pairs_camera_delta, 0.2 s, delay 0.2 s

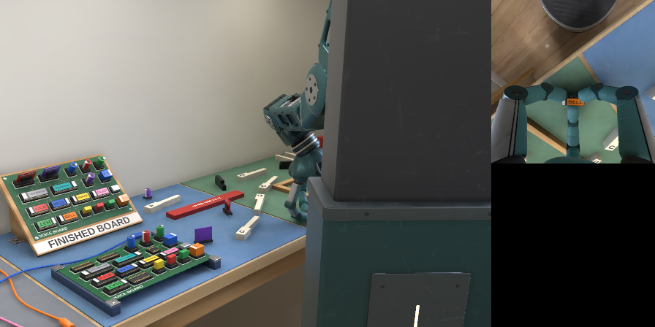R 140 121 1252, -2 96 28, -95 -11 30, 21, tips 0 -20 135, 16 9 136, -16 9 137. Base. Camera 469, 2 -96 -28

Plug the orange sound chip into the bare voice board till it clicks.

position x=+0 y=-19 z=-6 rotation rx=+0.4 ry=+0.3 rz=+0.1 grip=-15 thumb thumb_x=+0 thumb_y=+0 thumb_z=+0 index index_x=-3 index_y=-2 index_z=-2 middle middle_x=+4 middle_y=-2 middle_z=-2 | base forward=+0 left=+0 turn_left=+0.0
